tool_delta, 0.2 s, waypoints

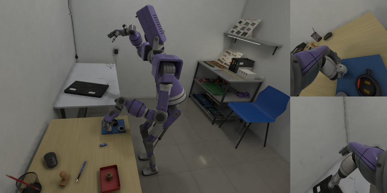R -295 292 1552, -70 67 -23, -50 -23 84, 96, tips 15 -12 123, 21 106 124, 4 106 125, -13 107 122. L -192 797 895, 0 100 0, 76 0 65, 24, tips 15 -26 124, 24 -65 125, 6 -66 125, -10 -40 60. Base. Camera 847, 5 50 87, 100 -10 0

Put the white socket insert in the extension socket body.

R500500500 L500500484500500523485t501486496i499508498m500507498r500499498 B500500500
